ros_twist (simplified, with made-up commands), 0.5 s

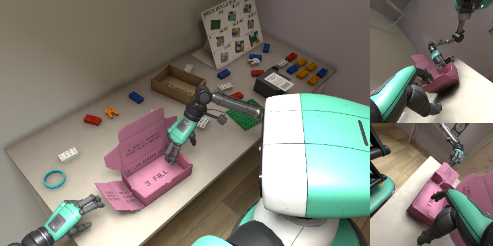R 462 -119 85, -1 -4 -100, -1 100 -4, 96, tips 15 -9 124, 23 103 125, 6 104 125, -10 40 66, -21 39 60. L 475 237 79, 8 -70 -71, -8 71 -70, 59, tips 15 -10 125, 24 -84 125, 6 -84 125, -10 -40 66, -22 -39 59. Base. Camera 8 378 945, 46 -51 -73, -70 -71 5

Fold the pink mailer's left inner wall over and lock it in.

right_twist: {linear: {x: 0.001, y: 0.001, z: -0.010}, angular: {x: -0.03, y: -0.02, z: 0.03}}
right_gripper: {position: 0.086}
right_thumb: {thumb_x: 0.000, thumb_y: 0.010, thumb_z: 0.000}
right_index: {index_x: 0.002, index_y: -0.011, index_z: 0.000}
right_middle: {middle_x: 0.000, middle_y: -0.015, middle_z: 0.000}
right_ring: {ring_x: 0.000, ring_y: 0.000, ring_z: 0.000}
right_little: {little_x: 0.000, little_y: 0.000, little_z: 0.000}
left_twist: {linear: {x: -0.001, y: -0.004, z: 0.005}, angular: {x: 0.00, y: 0.00, z: 0.00}}
left_gripper: {position: 0.044}
left_thumb: {thumb_x: 0.000, thumb_y: -0.013, thumb_z: 0.000}
left_index: {index_x: 0.000, index_y: 0.011, index_z: 0.000}
left_middle: {middle_x: 0.000, middle_y: 0.011, middle_z: -0.001}
left_ring: {ring_x: 0.002, ring_y: 0.000, ring_z: -0.002}
left_little: {little_x: 0.000, little_y: 0.000, little_z: -0.002}
cmd_vel: {linear: {x: 0.000, y: 0.000}, angular: {z: 0.000}}
